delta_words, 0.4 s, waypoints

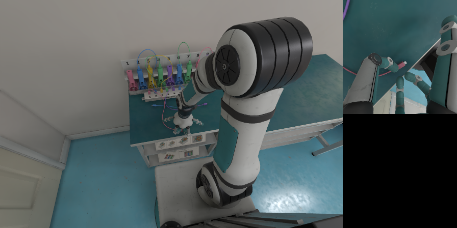R 62 729 392, -1 100 -1, -12 -1 -99, 21, tips 0 -19 133, 112 -36 129, 11 15 132, -10 15 133, -111 -36 131. Base. Head -10 56. Camera 756, 0 83 56, 100 0 0

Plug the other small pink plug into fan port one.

R left 3 down 14 near 1 cw 1 tipright 1 close 1t500500500i500500500m500500500r500500500l498499498 B500500500
